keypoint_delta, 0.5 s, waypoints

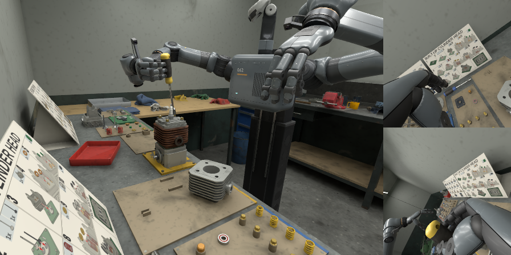R -95 13 760, 96 -6 -27, -24 25 -94, 25, tips 17 24 124, 25 65 125, 6 66 124, -14 64 121. L 200 53 443, 0 100 0, 77 0 64, 96, tips 17 13 122, 29 -106 123, 6 -107 125, -18 -107 121. Base. Camera 379, 1 29 96, 100 -4 0

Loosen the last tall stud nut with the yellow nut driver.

R519492544483519433477507465t507547477i498472488m500488496r500494498 L500500501500499499500499499t500500500i500500500m500500500r500500500 B500500500
